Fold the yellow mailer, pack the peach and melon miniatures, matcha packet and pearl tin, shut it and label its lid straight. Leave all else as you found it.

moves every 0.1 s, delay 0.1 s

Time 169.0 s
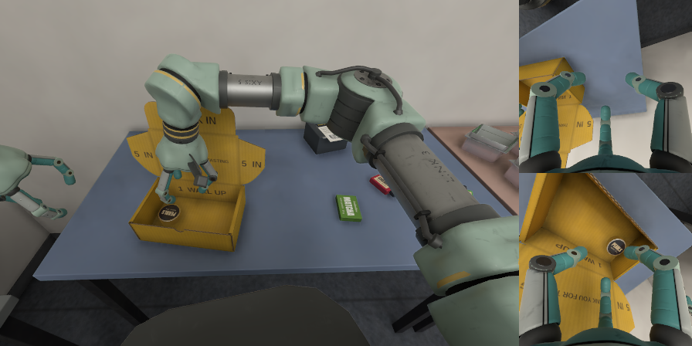C543 R464595339478597507403479488061t500461647i534520646m467519646e551543335 L394592328513595529403518485067t500541647i536480647m464479647e361549247

R567497486506480504500
R567496486507480504500
R567497486507480504500
R567497486507480504500
R567497486506481504500
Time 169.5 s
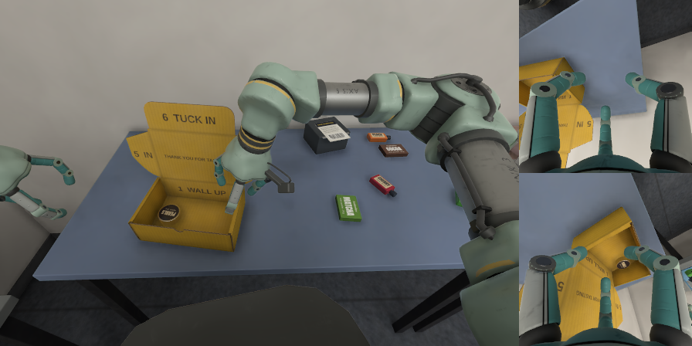C543 R493594333469595509413476456061t500461647i534520646m467519646e585545330 L394592328513595529403518485067t500541647i536480647m464479647e360549247

R567497487506481504500
R567497488507481503500
R567497491507480502500
R566497494506480501500
R565498499506480499500
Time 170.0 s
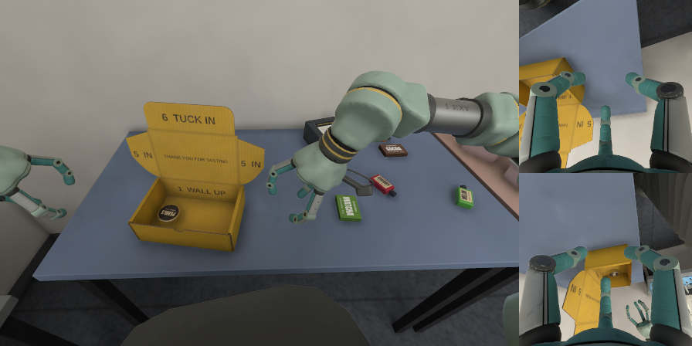C543 R523593329461592508432478430061t500461647i534520646m467519646e617549310 L394592328513595529403518485067t500541647i536480647m464479647e360549247

R565499503505480497500
R565499509506480495500
R564500513505480493500
R563500516506480492500
R563501517506480491500
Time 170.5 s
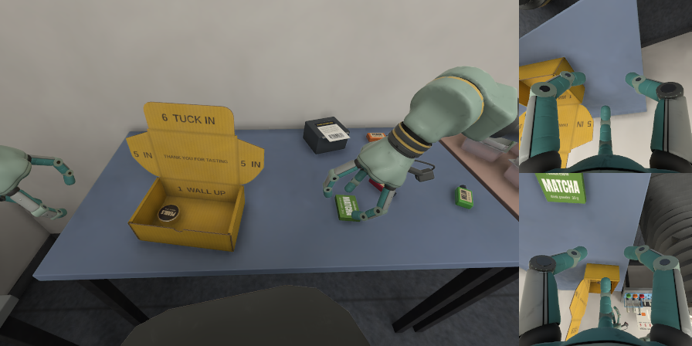C543 R551593333464593505455487412061t500461647i534520646m467519646e632550292 L394592328513595529403518485067t500541647i536480647m464479647e360549247

R564500518506480491500
R564500518506480491500
R563501517506480490500
R563501517506480490500
R563500517506480490500
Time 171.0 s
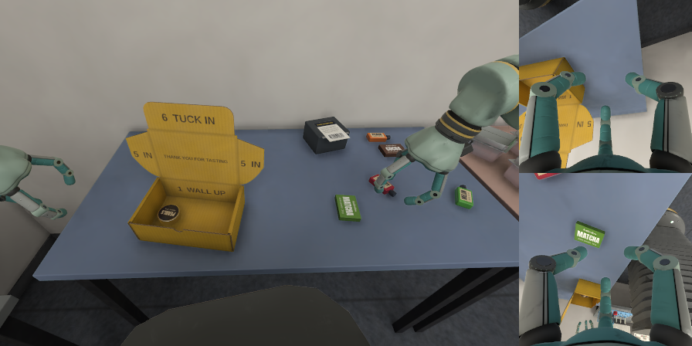C543 R580594341476597504483500401061t500461647i534520646m467519646e636550283 L394592328513595529403518485067t500541647i536480647m464479647e360549247

R563500518506481491500
R563500517506481491500
R563500517506480491500
R563501517506480490500
R563501517506480490500e500496501 Le502500502
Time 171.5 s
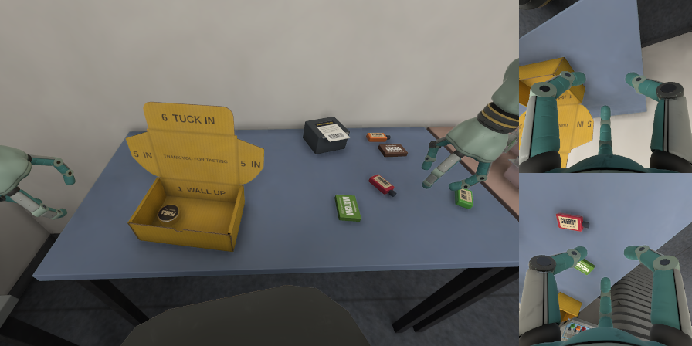C543 R608595350487599507513509401061t500461647i534520646m467519646e638550280 L394592328513595529403518485067t500541647i536480647m464479647e360549247

R563501517506480490500
R562501517506480491500
R557506515503482492500
R550514513499485493500
R535527510493489495500
